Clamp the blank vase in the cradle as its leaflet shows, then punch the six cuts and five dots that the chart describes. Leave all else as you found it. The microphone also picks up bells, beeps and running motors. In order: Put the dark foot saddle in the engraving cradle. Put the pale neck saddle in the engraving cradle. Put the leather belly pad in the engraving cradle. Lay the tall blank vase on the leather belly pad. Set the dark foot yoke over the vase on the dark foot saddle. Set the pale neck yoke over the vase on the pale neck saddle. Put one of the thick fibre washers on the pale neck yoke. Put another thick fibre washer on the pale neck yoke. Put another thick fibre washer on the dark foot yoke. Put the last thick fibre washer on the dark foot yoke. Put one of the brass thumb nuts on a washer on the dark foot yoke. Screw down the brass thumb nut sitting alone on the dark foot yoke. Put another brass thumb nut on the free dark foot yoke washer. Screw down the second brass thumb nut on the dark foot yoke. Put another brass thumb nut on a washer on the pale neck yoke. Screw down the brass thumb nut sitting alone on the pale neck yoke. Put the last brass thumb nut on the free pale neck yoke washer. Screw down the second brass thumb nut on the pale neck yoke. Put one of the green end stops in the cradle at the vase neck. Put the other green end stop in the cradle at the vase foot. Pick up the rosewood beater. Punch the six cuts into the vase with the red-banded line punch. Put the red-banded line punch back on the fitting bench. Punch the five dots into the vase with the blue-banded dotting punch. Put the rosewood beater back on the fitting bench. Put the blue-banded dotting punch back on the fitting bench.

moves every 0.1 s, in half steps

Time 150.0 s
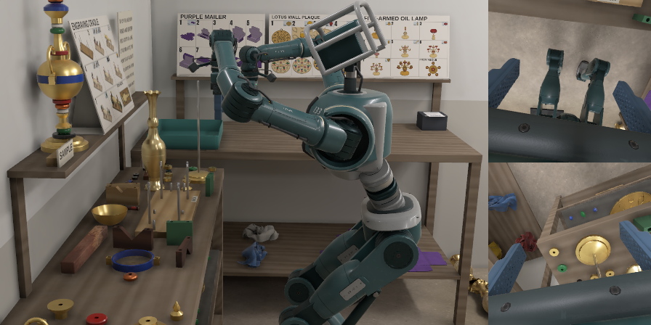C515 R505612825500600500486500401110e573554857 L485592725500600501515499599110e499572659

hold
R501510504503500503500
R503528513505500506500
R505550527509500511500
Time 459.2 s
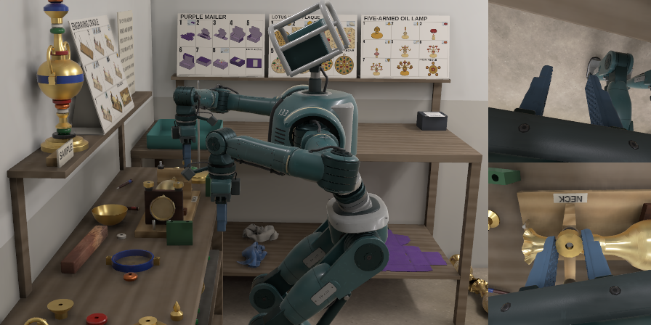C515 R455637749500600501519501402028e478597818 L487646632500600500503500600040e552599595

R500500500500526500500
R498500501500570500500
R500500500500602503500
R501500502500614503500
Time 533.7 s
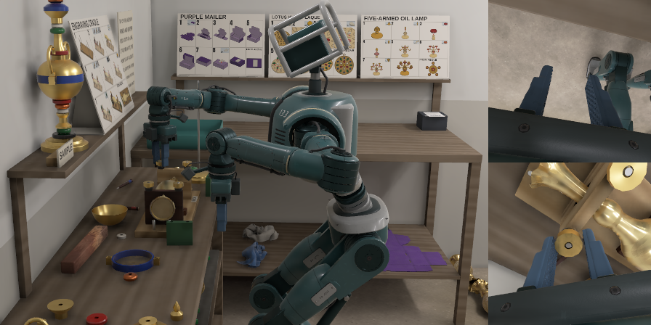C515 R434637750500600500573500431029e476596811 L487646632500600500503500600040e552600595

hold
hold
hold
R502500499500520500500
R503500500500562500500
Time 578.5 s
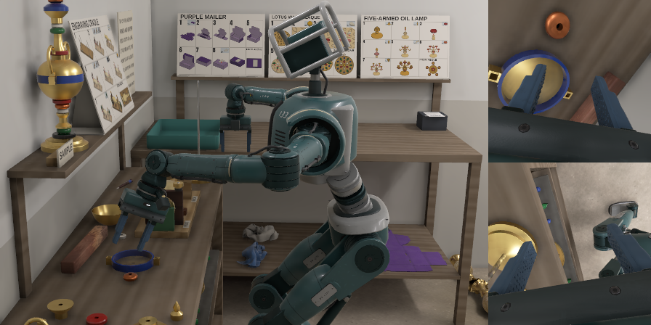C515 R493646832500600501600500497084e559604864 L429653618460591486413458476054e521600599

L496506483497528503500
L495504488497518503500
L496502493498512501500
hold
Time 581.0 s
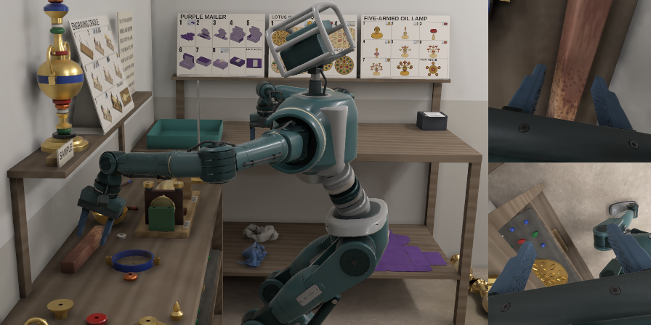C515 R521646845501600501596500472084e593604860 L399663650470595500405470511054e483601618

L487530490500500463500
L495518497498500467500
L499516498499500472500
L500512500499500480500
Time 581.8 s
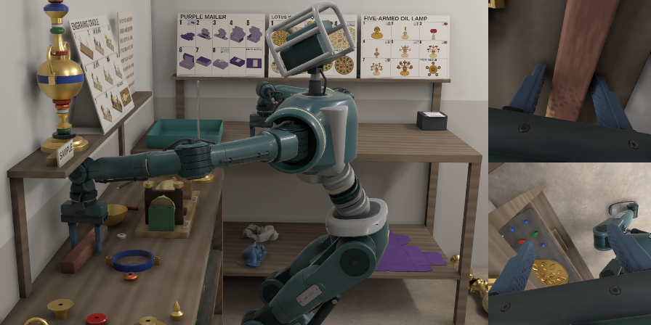C515 R521646845501600501596500472084e593604860 L397669650500600500401500512054e470603632

L500500500500500500460
L500500500500500500460
L500500500500500500460
L500500500500500500461
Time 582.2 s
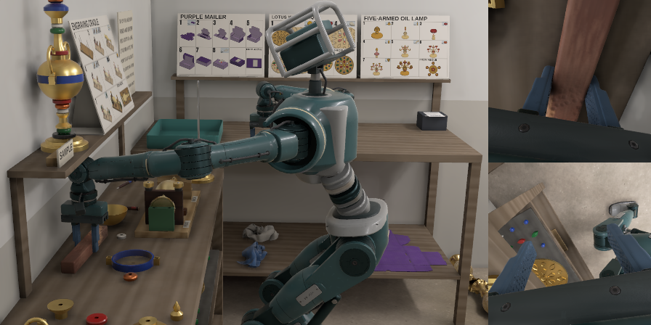C515 R521646845501600501596500472084e593604860 L397669650500600500401500511036e470603632

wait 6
L500500497
hold
hold
hold
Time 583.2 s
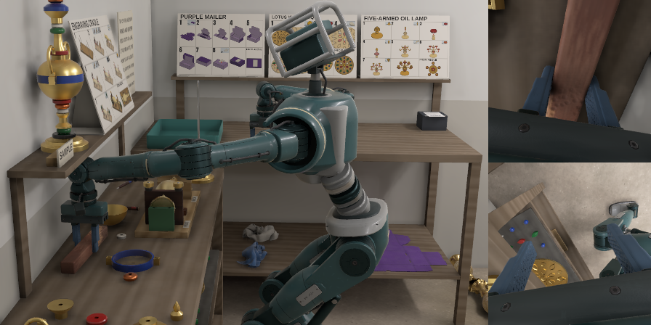C515 R521646845501600501596500472084e593604860 L397669649500600500401500512036e470603632

R500492500500494500462 L500488500500498503500
R500484500500488500500 L500478500499498508500
R500474500499480498500 L500478500500500518500
R502468499497474500500 L500484500499500527500
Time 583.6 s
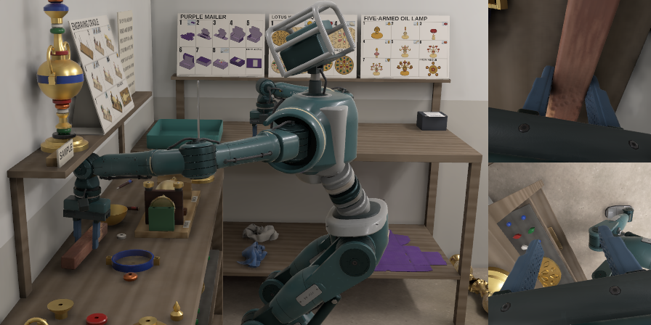C515 R521642845501600500598499483061e592604861 L398666649491600500401491511036e473602628

R502462499497470500500 L504486499502500533500
R502458499497466500500 L511480501502500536500
R500458500499464498500 L525460502502500536500
R500460500499468498500 L537438503502502533500
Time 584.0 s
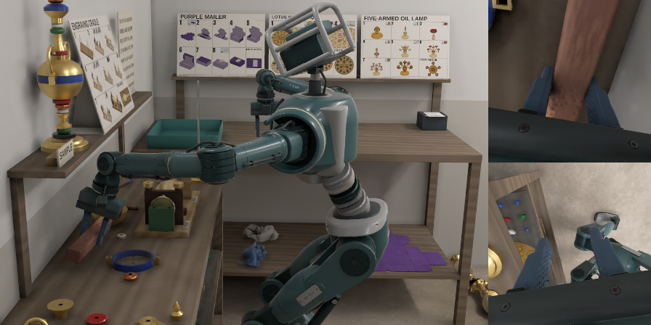C515 R521634845502600499600498507046e590603861 L401660649466594500406466510036e484601617

R500466500499472498500 L551424498501502526500
R500472500499478498500 L564420498500500516500
R500482500499484498500 L573422495500500506500
R500488500499490498500 L577426494497502500500
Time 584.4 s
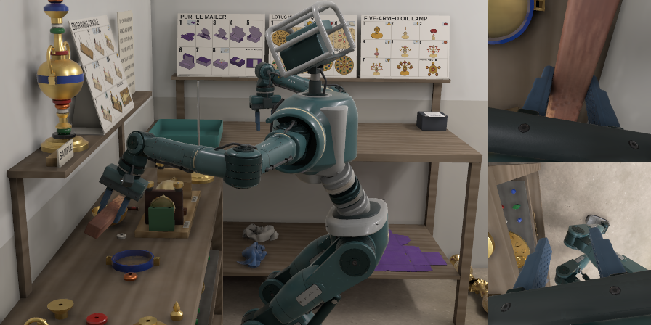C515 R521628845503600498598498521046e587602862 L414644648456590500411457511036e500601608

R500494500 L580428492493504498500
R501498502500498500500 L581426493486508496500
R501500502 L577428492479510494500
L576430490475512492500
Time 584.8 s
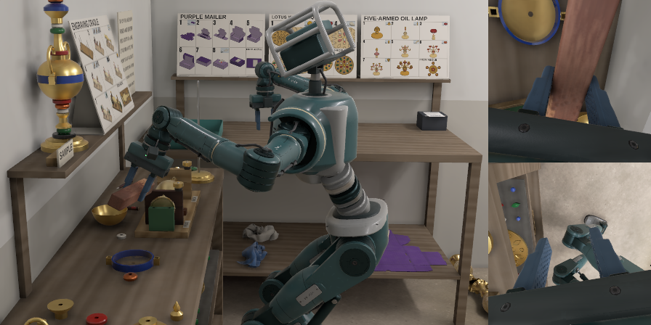C515 R521628845503600498597498523046e587602862 L431629646457590492411460521036e509601604

L567440492478512493500
L556450494485510495500
L539464496490506495500
L526476496495504497500
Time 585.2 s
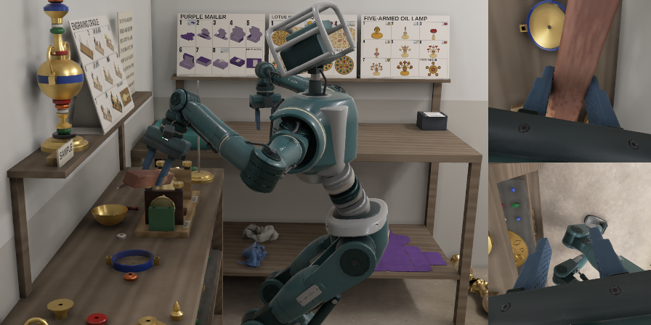C515 R521628845503600498597498523046e587602862 L441620645459590486411465530036e511601603

L513488500496502498500
hold
hold
hold
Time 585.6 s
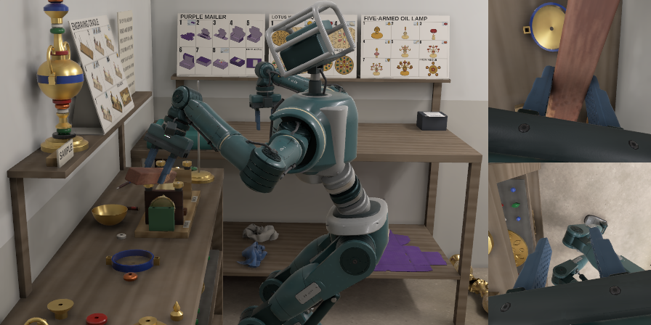C515 R521628845503600498597498523046e587602862 L442619645459590485411465531036e511601603

B499501504
B496502514
B492504528
B487506543
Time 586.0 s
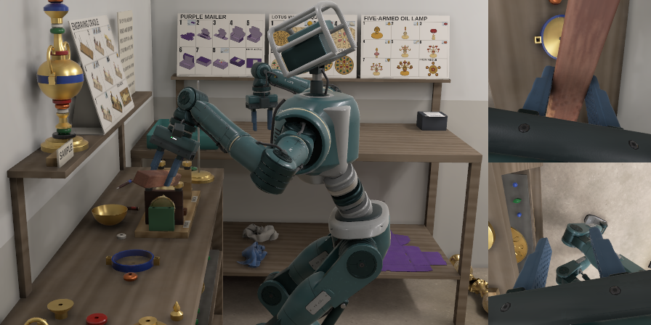C515 R517628841503600498596498528046e583602862 L449619637460590482410466526036e517601600

B484508555
B480510566
B478511572
B478511575
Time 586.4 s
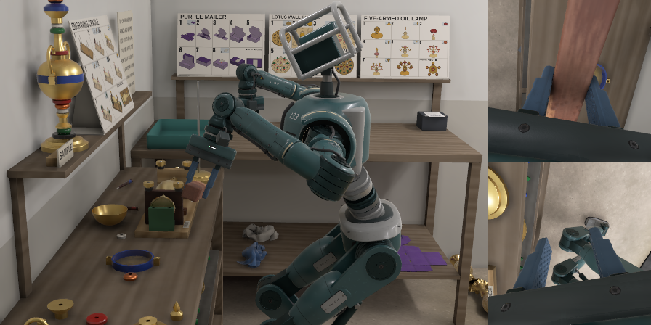C515 R503628825503600499589498546046e565602858 L476619611464590475407465508036e548601589

L500498500 B478510575
B479510572
B480509567
B483508556
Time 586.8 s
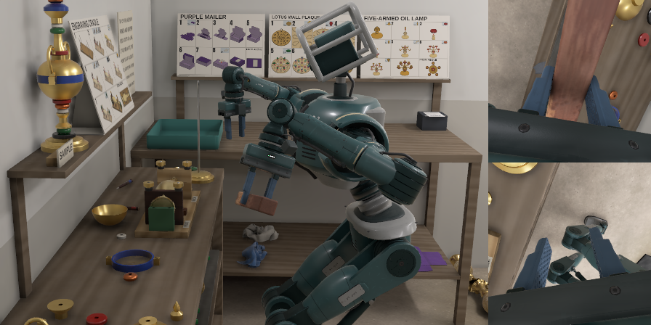C515 R492628805503600500578497563046e546602850 L509619591470590469407465489036e585601583

B487506544
B492505530
B496502516
hold
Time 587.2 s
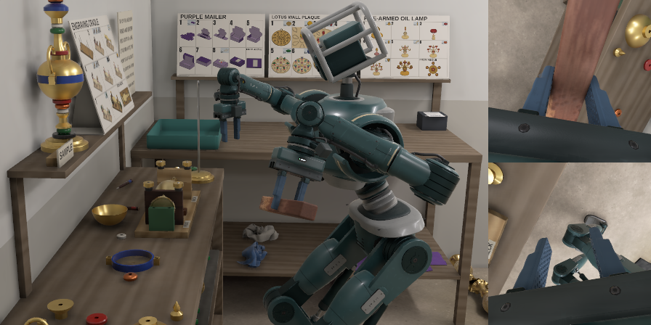C515 R489628797503600500573497569046e538602845 L522619585473590467408465482036e602601583

hold
hold
hold
hold
hold
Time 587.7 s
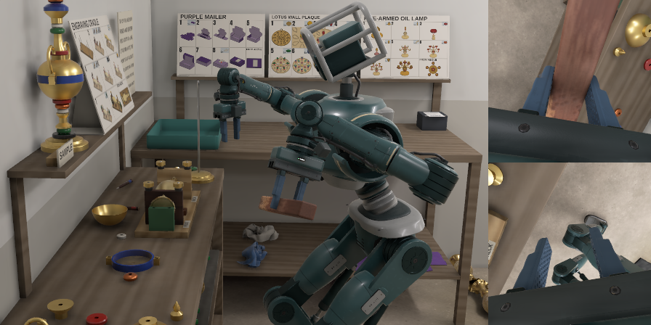C515 R489628798503600500573498569046e538602846 L522619585473590466408465482036e602601583

R500506500e500506500 L500506500e500506500
R500522500e500522500 L500520500e500522500
R500538500e500538500 L500536500e500538500
R500546500e500544500 L500542500e500544500
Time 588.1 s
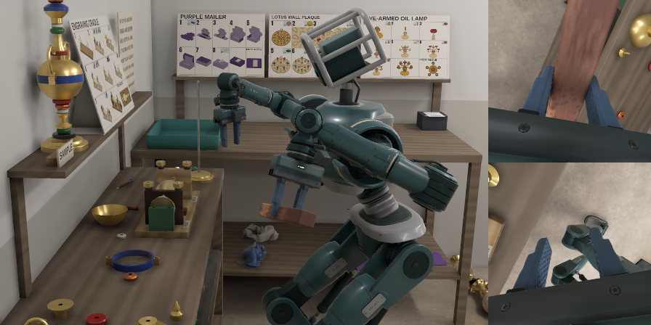C515 R489633798503600500573498569046e538606846 L522624585473590466408465482036e602605584

R500544500e500544500 L500542500e500544500
R500532500e500536500 L501530502e497536500
R500514500 L501514502
hold
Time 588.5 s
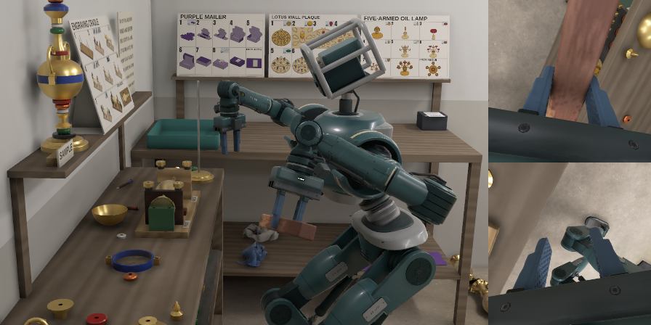C515 R489639798503600500573498569046e538613846 L522630585473590466408465482036e602612583

L500498500
hold
hold
R495500494500494500500
R490498485500484500500
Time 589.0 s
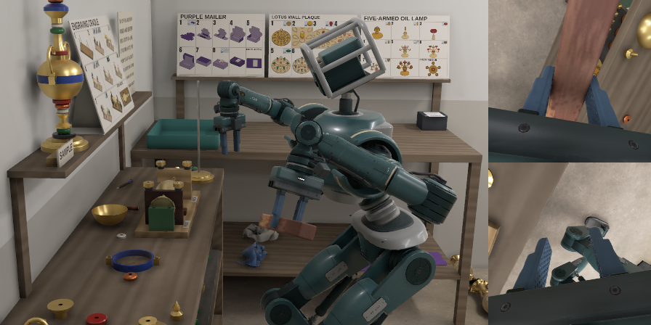C515 R489639797503600500572498570046e537612845 L522630585473590466408465482036e602612583

R483496475500476497500
R480494470500468497500
R476494466500464497500
R473494463500462497500
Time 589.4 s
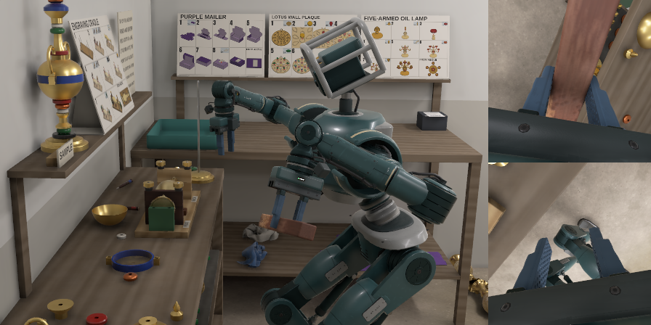C515 R485638791505600501555496583046e529610843 L522630585473590466408465482036e602612583

R472494461500460497500
R472494461500460497500
R475494461499462498500
R473494460499462498500
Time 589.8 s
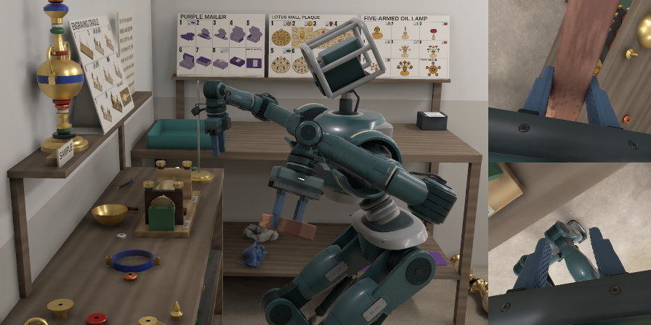C515 R479636783506600503530495595046e518606838 L522630585473590466408465482036e602612584

R473494463500460497500e458478473
R473494463500460497500e458478470
R472494461500460497500
R472494461500462497500
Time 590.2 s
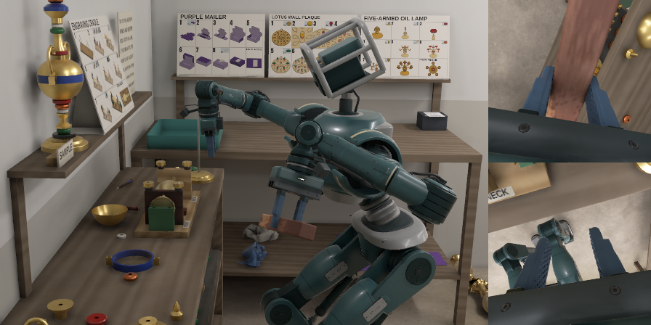C515 R474635775508600505501495600046e509602832 L522630585473590466408465482036e602612583

R473494463502462499500
R473494463500460500500e466482466
R472494461502460499500e470470465
R473494463502462499500e474464464
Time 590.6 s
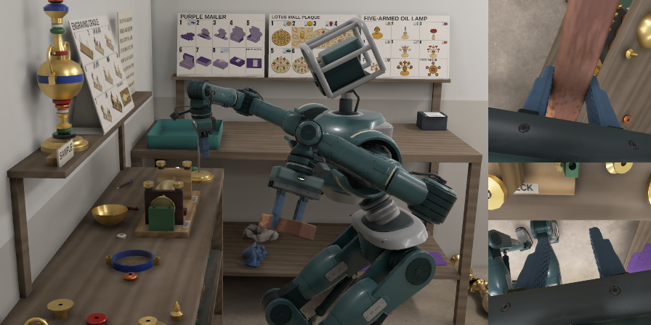C515 R468634767507599508473494596046e502598824 L522630585473590466408465482036e602612583

R472492461502462499500e475464461
R472492461502460499500e476464460
R470494462502460499500
R470494462502460499500
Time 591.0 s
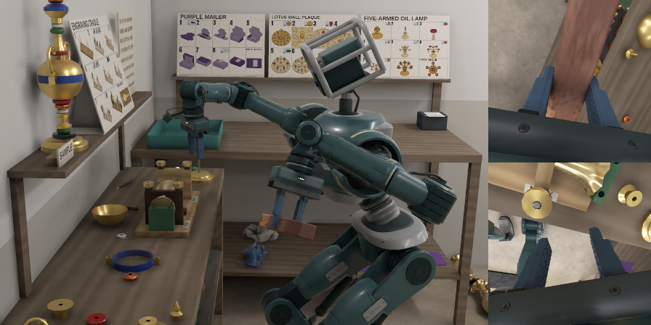C515 R462632759505599512446493584046e496592816 L522630585473590466408465482036e602612583

R470494462502462499500e480478462
R472494461501462502500e483472459
R472492461501462502500e482478458
R473494465503464500500
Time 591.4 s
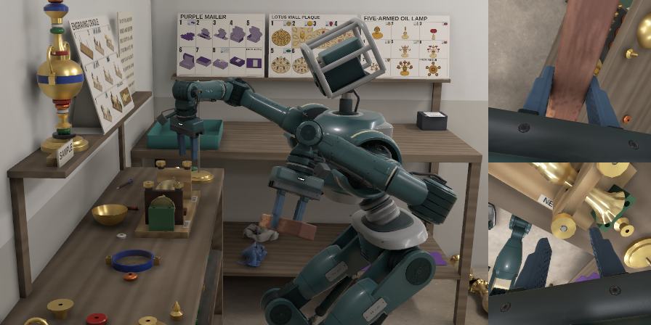C515 R456631750502599514425492566046e492587807 L522630585473590466408465482036e602612583

R482496479502476499500
hold
R500500500
hold
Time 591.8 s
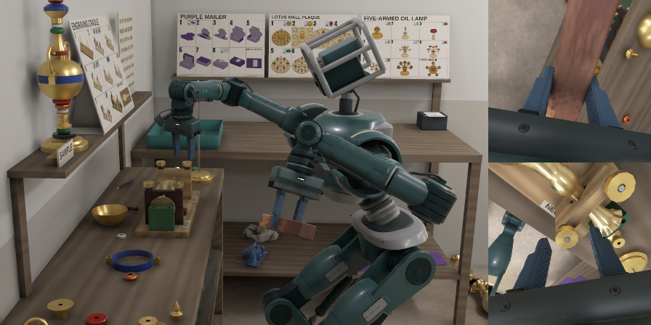C515 R453630748501599515418492557046e490587803 L522630585473590466408465482036e602612583

hold
hold
hold
R501500502
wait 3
R488496484501484502500
R474494467503468500500
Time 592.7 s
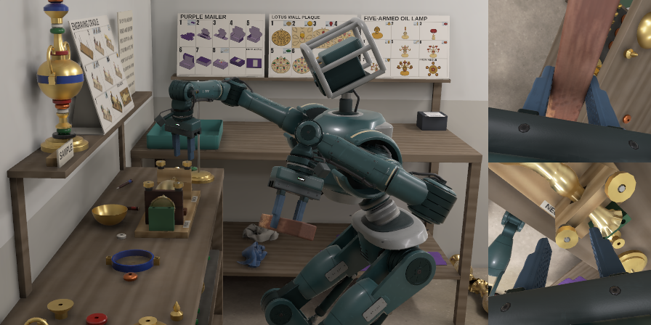C515 R453630747500599515416492554046e490587803 L522630585473590466408465482036e602612583

R469494458503462500500
R470496462503462500500
R471500467503460500500
R468504469503460500500
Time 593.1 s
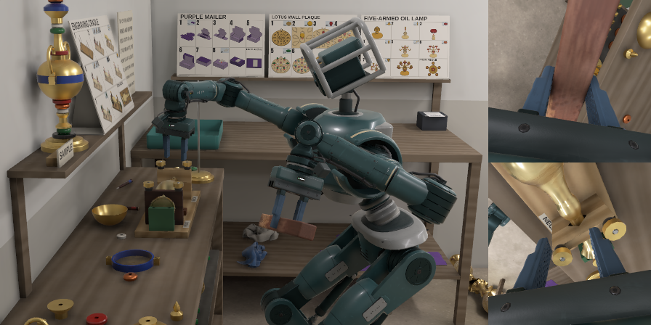C515 R447629739496598517405491529046e486586794 L522630585473590466408465482036e602612583

R467508473503460500500
R466512479503460500500
R467516483501460502500
R465520488501460502500
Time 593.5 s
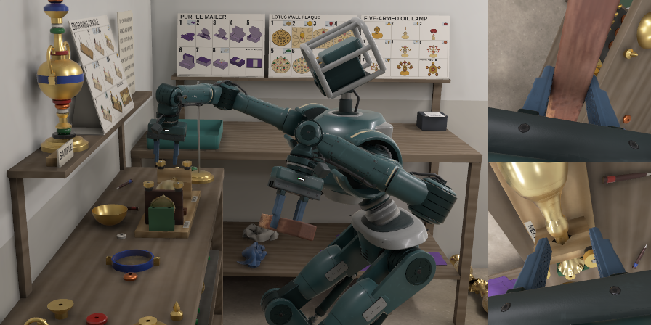C515 R440631734491598517400491500046e484588788 L522630585473590466408465482036e602612583

R467526492501460502500
R466530495501460502500
R465534499503460503500
R463536500503460503500
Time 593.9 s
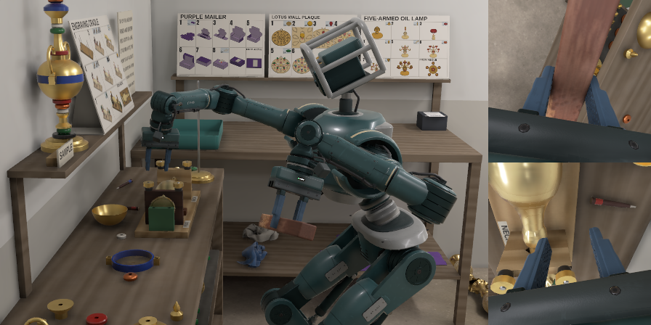C515 R433637733485598515405490472046e483591786 L522630585473590466408465482036e602612583

R463536500501460504500
R465536499500462503500
R466536500501462502500
R465536499501460502500
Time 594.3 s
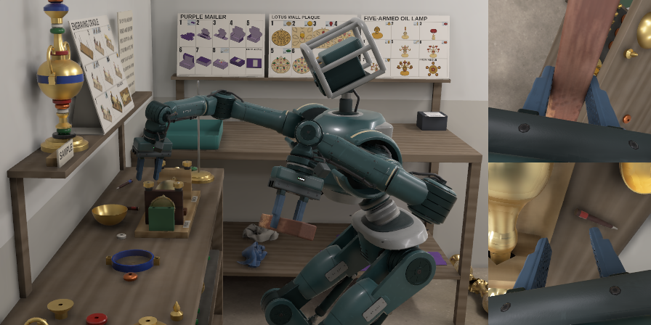C515 R425645732480597511416489446046e481596786 L522630585473590466408465482036e602612584

R463534500503460503500
R466534500503460503500
R467536499501462502500
R467536499500462503500
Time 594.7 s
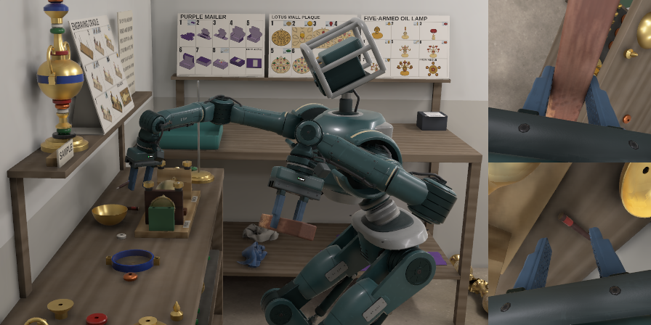C515 R418652732476597506435489425046e480600786 L522630585473590466408465482036e602612583

R470530499500466503500
R474524501501472502500
R483518499501480502500
R489510499501488502500
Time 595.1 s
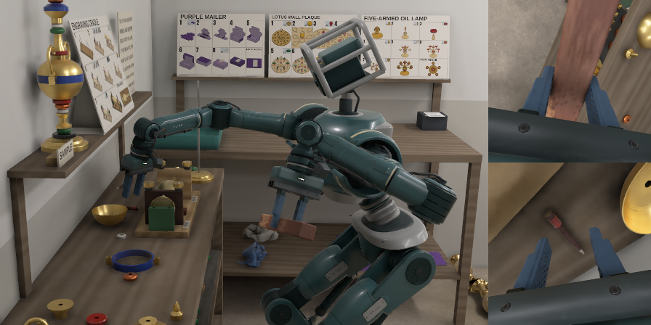C515 R412658732474597501453488413046e480604785 L522630585473590466408465482036e602612584

R494504500501494502500
hold
hold
hold
